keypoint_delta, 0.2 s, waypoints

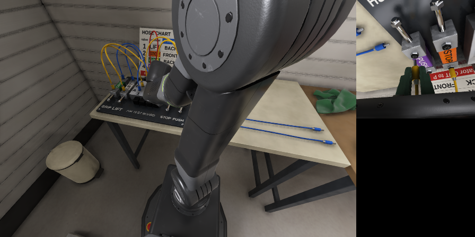R 19 405 528, 36 77 53, -84 1 55, 13. Base. Head 13 48. Camera 506, 0 74 67, 100 0 0

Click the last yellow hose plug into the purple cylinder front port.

R501500500488500508510500494 B500500500
